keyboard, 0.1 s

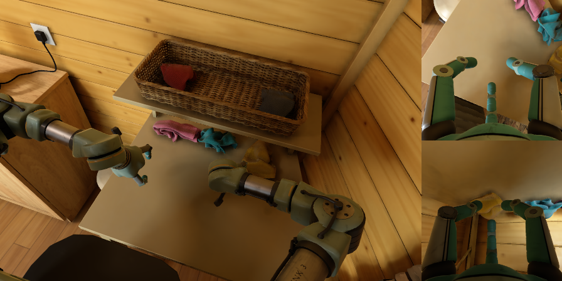R 155 769 436, 33 83 45, -49 -25 83, 39, tips 0 -28 147, 24 14 146, -24 14 146. L -175 685 418, 12 91 41, 58 -40 71, 60, tips 0 38 146, 33 -19 147, -33 -19 147. Base. Camera 874, 6 79 61, 100 -7 0

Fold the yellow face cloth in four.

R> d2 f4 w4 e1
